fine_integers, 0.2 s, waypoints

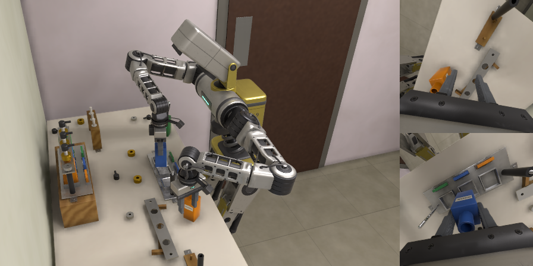R 305 -6 984, 1 0 -100, 25 97 0, 48. L 311 378 1009, 0 -1 -100, 97 26 0, 42. Base. Camera 639 1317 1983, -30 -77 -56, -94 34 3
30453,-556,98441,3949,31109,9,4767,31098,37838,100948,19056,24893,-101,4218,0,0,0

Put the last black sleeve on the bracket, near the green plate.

29603,778,97628,713,31354,13,4264,31494,43302,100935,19068,24934,22,4218,4,6,0
